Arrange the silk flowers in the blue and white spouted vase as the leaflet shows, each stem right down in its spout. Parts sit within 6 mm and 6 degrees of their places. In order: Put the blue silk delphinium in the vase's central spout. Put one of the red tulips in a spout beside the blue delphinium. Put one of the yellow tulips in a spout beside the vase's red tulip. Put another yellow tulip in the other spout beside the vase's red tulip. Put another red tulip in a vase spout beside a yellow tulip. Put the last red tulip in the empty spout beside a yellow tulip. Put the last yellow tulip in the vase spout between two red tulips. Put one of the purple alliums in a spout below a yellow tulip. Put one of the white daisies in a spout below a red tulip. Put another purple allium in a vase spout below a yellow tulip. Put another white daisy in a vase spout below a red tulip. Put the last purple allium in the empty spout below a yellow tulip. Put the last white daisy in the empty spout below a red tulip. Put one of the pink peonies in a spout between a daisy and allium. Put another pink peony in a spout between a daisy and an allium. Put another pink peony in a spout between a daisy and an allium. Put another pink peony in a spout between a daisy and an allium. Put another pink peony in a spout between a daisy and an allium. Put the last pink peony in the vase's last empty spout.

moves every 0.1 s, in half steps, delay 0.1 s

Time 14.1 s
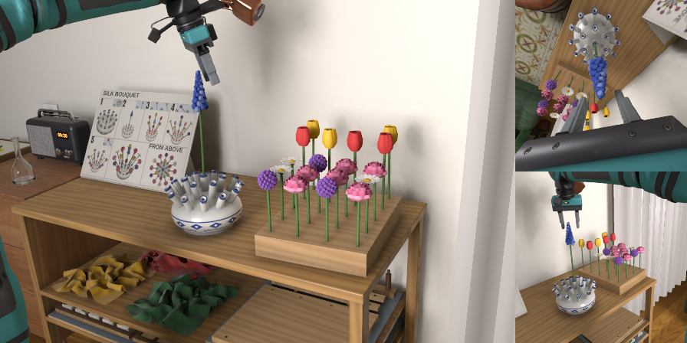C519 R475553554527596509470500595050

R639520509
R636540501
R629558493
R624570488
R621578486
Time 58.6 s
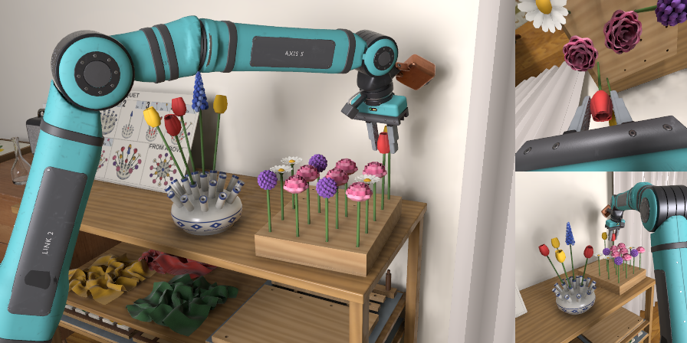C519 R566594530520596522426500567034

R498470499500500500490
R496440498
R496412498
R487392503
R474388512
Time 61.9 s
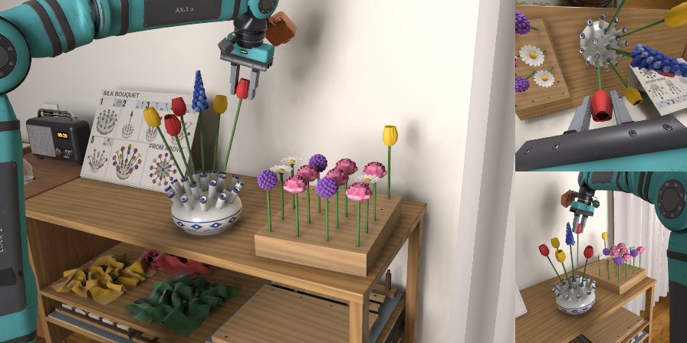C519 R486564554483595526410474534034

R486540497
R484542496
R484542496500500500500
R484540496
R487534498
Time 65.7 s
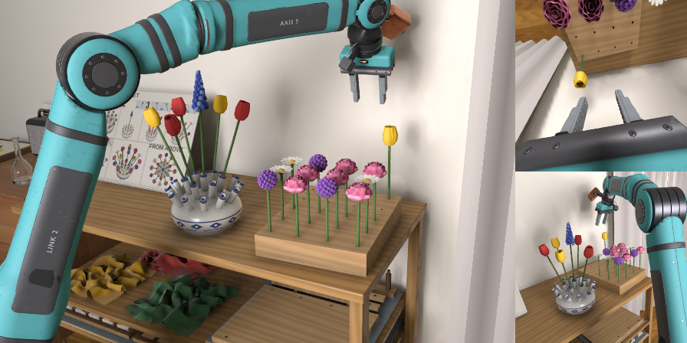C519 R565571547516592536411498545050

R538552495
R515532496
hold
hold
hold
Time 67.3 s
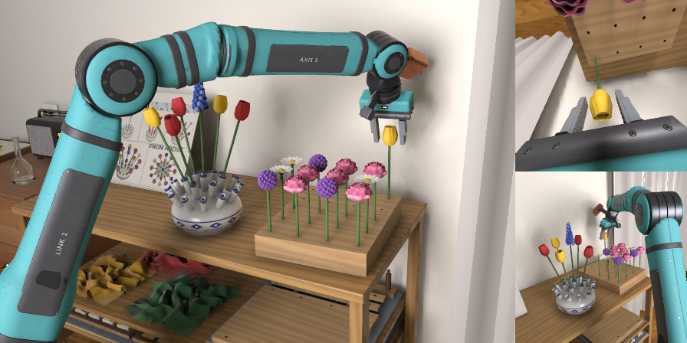C519 R573594546518591536411500545050

R498500499500500500460
R498500499500500500460
R498500499500500500462
hold
R496496498
R496478498
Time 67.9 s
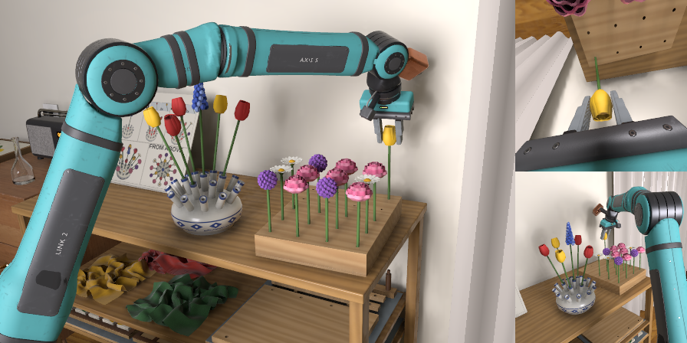C519 R573594546518592536411500545034

R496454498
R496420498
R494398499502500501500
R475386496505500503500
R449386495509500504500
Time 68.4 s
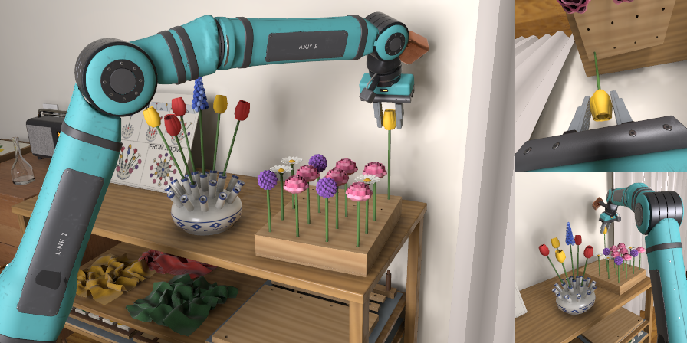C519 R572580546518591536411499545034

R413394490513500509500
R387406489516500512500
R366424487519500516500
R355438486521500517500
R348452482521500517500
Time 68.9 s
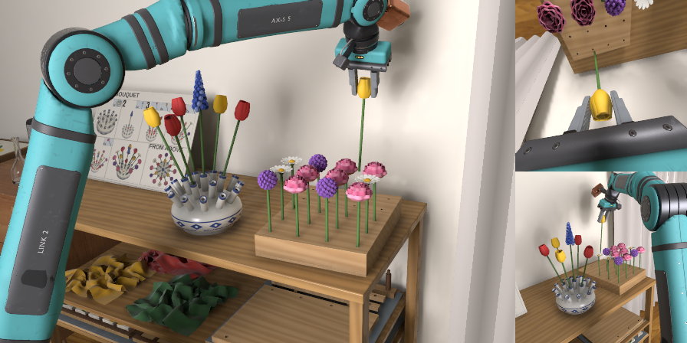C519 R549561544511587547412486545034

R347460480521500515500
R344466476520500514500
R345468474516500512500
R346468468
R349470463
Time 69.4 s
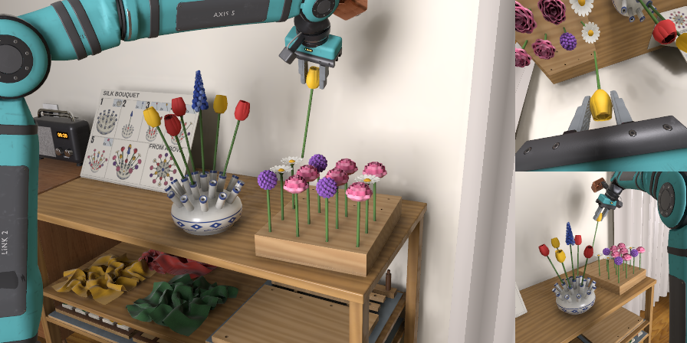C519 R519554540504582557413474543034

R349476458
R351486455501498503500
R351500455
R354516456
R362534463500500500500
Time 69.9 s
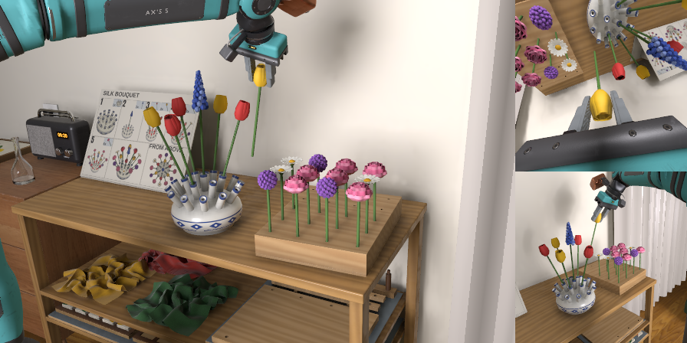C519 R493552533503582558413473542034

R377548470
R408552483
R441548493
R470532498
hold
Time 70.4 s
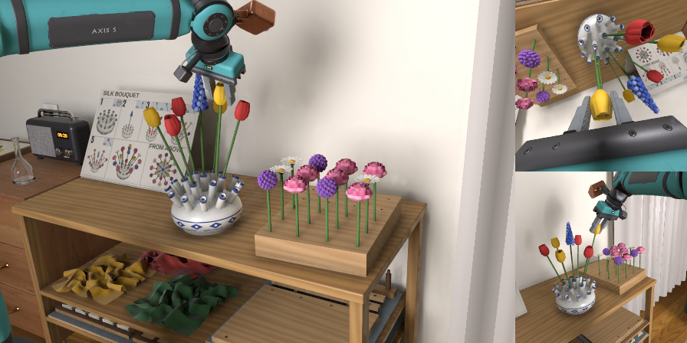C519 R476561530503582558413473542034

R493506501
R496502500
hold
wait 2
R496508500
R495518502499500502500
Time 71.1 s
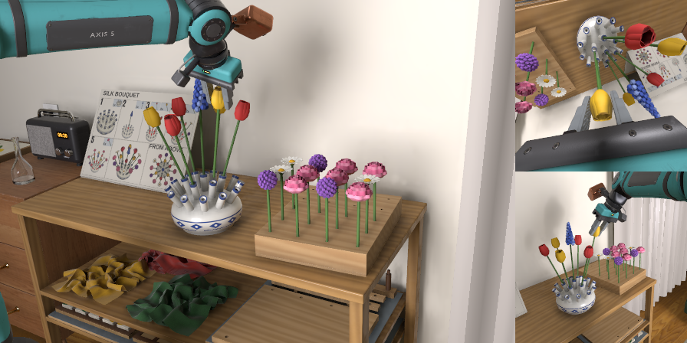C519 R475562530503582558413473542034

R493530505
R491538509
R490542511
R490542511
R491542509
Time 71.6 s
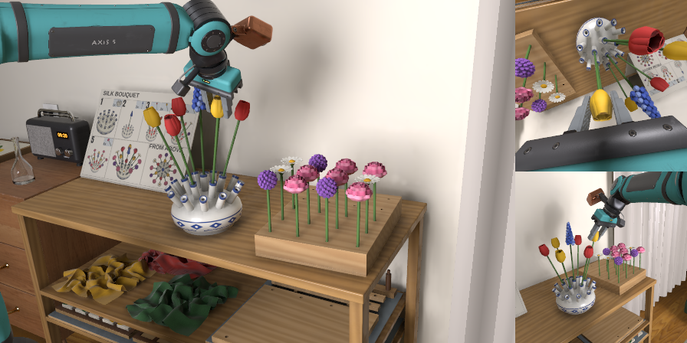C519 R474568532502582557414473543034

R491540509
R492534507
R493526505
R496516503
hold
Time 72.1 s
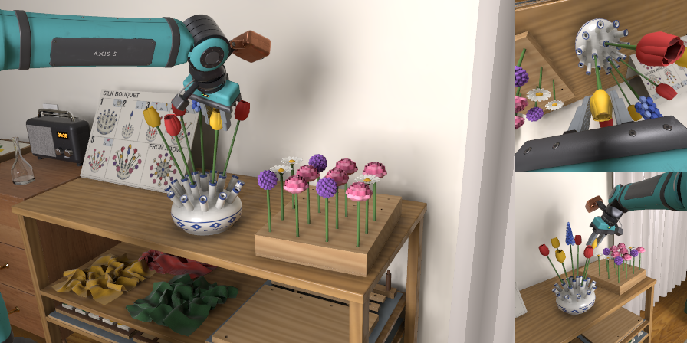C519 R473575533502582557414473542034

hold
R497504501498500499522
hold
hold
hold
R499496497
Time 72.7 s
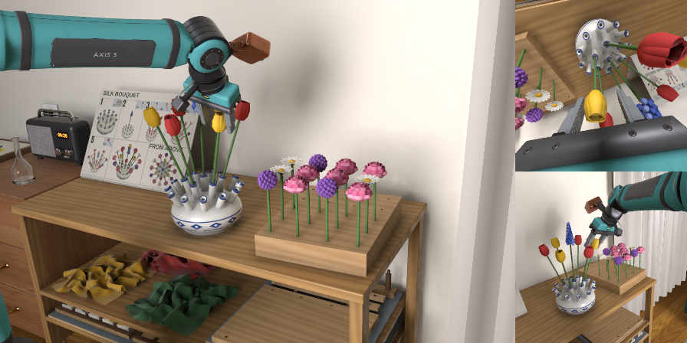C519 R473575533502582557414473543056

R501482494
R506460487500502500500
R517436475496510500500
R529420461491520500500
R541428449487528500500
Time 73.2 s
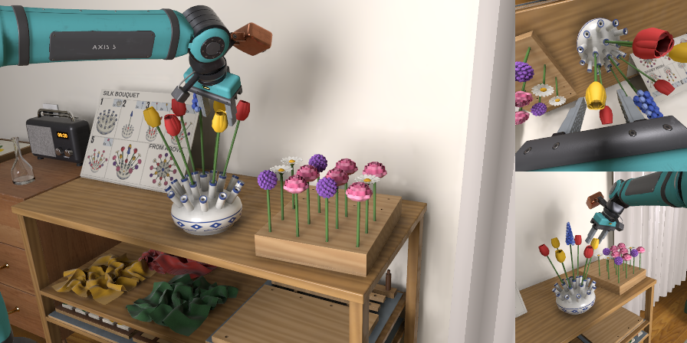C519 R475567530504583555415474546056

R551446443485532499500
R557474444483534498500
R561496445482536500500
R562518448480538499500
R563534449478540500500
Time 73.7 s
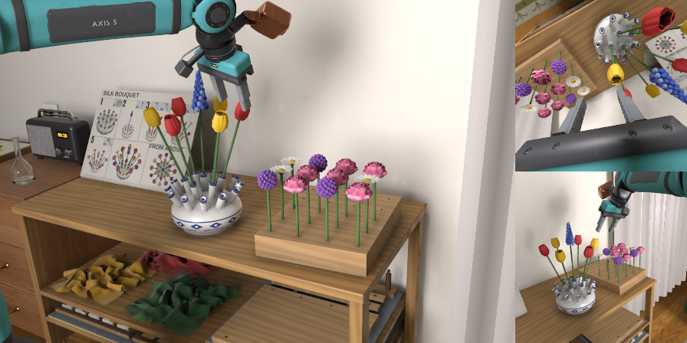C519 R486561519515589544429479567056

R559552453478542500500
R554566458478544500500
R545582464478544500500
R538592470476544499500
R528604476476542499500
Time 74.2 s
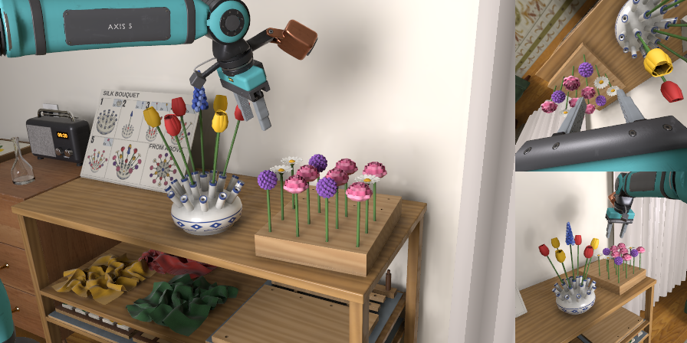C519 R497575511525594522454492588056

R520608483479538498500
R511592487485528499500
R504570493489520499500
R500542496
hold
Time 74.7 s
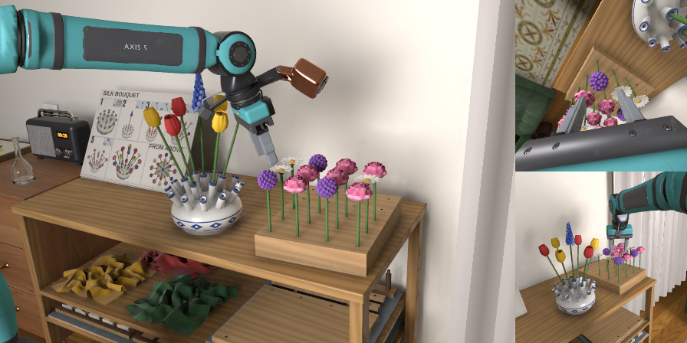C519 R499589509528596509469500595056

hold
hold
hold
R496518498
R496536498
R496556498
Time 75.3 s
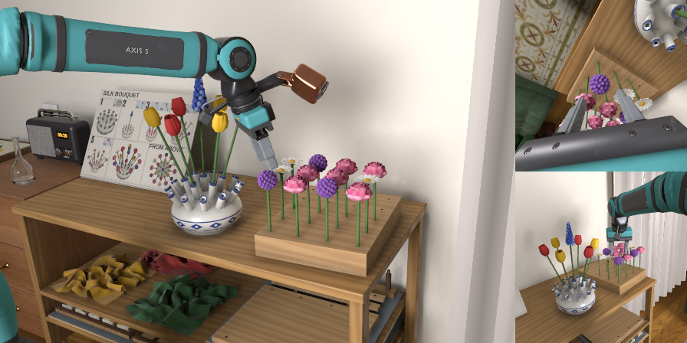C519 R499592508528596509470500595056

R498564499
R498560499
R497544501
R496526500
R497512501
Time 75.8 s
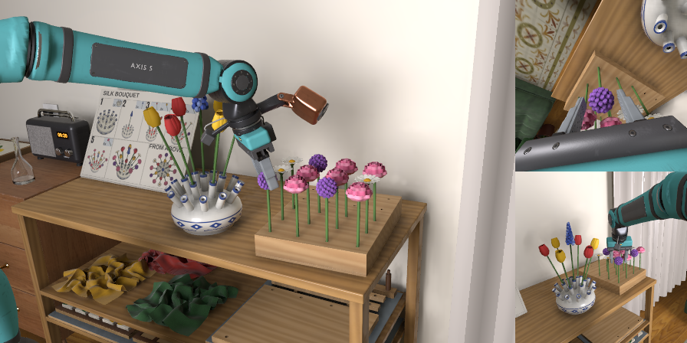C519 R499603509528596509469500595056

hold
R498502499
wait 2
R498500499501500498460
R498500499501500498460
R498500499500500500460
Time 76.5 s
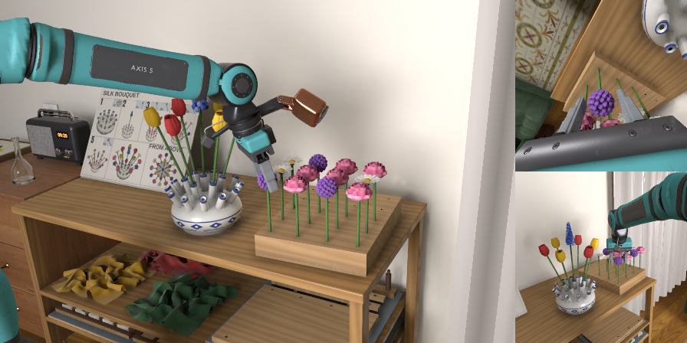C519 R499603509528596509470500595046

R496500498500500500460
hold
hold
R498488499
R498468499
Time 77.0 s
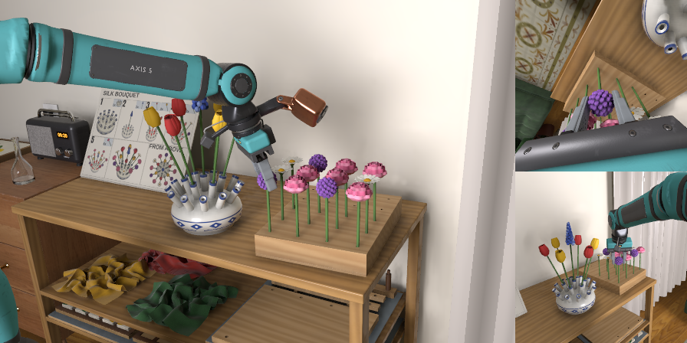C519 R499603509528596509470500595039

R498436499
R496404498
R485384499
R463380502499498497500
R434386503499496493500
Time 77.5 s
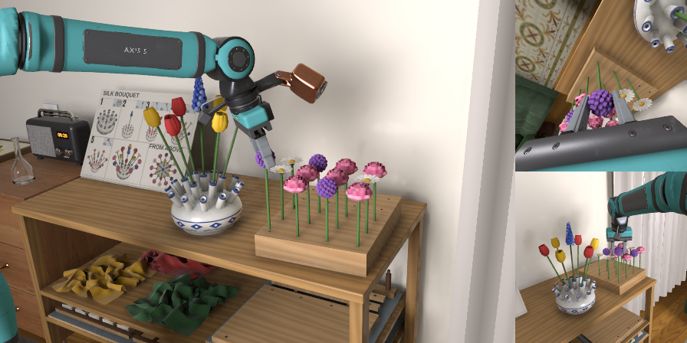C519 R497583509528595509469501595039

R406396505499492488500
R384408505499490484500
R372420506498488481500
R363434506497486479500
R359446506497484479500
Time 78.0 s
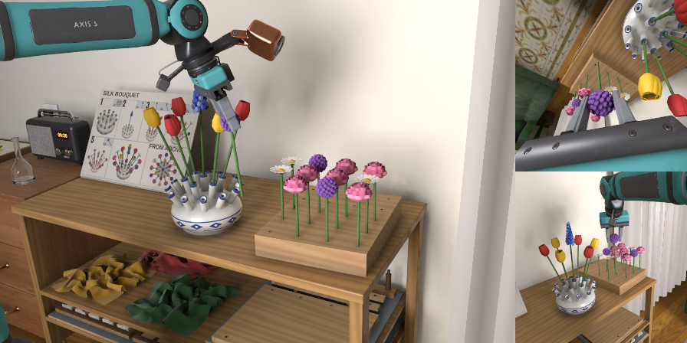C519 R477567510538592509464506593039

R357460509498482477500
R360474513498482477500
R367486521498484477500
R377494528497484479500
R385500539497486479500
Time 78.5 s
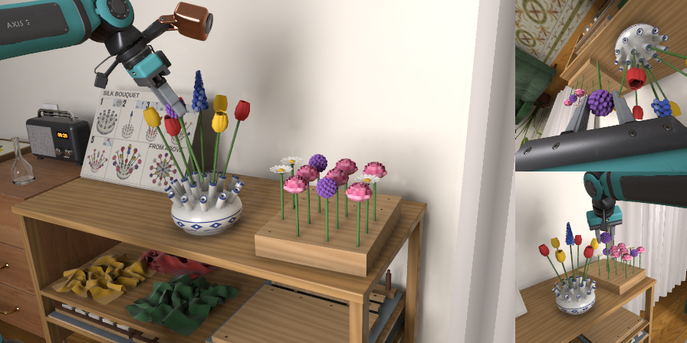C519 R448561514553584512455515588039

R393506549497486479500
R398508561499486479500
R403514570498484481500
R404520582496484480500
R403530592496484480500
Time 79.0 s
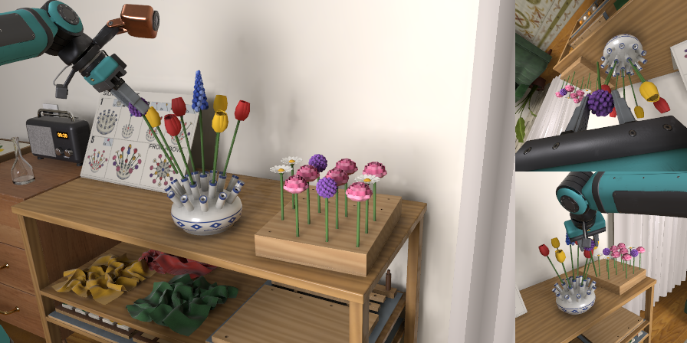C519 R429562526563576517449524583039

R405544602496486480500
R409560607496486480500
R423576600497488483500
R440584589498490486500
R468580564498492490500
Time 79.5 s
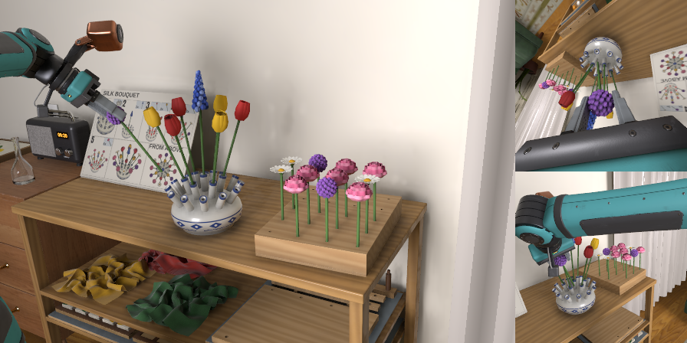C519 R415573544570568520447532578039

R488564541
R499542520
hold
hold
hold
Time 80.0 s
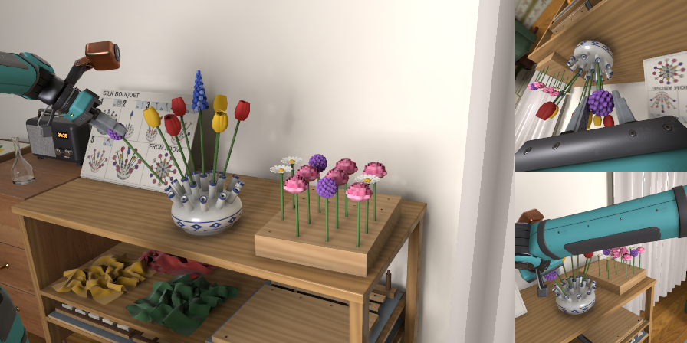C519 R414581549571567521446534577039

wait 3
R497502501
hold
hold
R504510502
R508518502
R515528501
R520534501
R521536502
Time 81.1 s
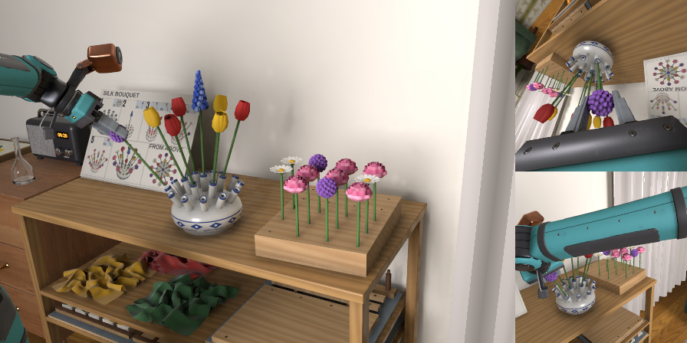C519 R416584549571567521446534577039

R523538503
R521538502
R521536502
R518532500
R513522500
